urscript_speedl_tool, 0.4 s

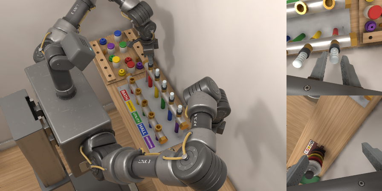R 207 1035 565, 0 100 0, 34 0 94, 110. L 23 1206 1089, 12 99 0, -3 0 100, 29. Base. Camera 1422, -1 81 59, 100 1 0

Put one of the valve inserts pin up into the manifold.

speedl(in_tool([0.000, 0.000, 0.000, 0.00, 0.00, 0.00]), a=5) # right
rq_move(0) # right
speedl(in_tool([0.032, 0.103, -0.041, -0.01, 0.04, -0.13]), a=5) # left
rq_move(196) # left
set_base([0.000, 0.000, 0.000])
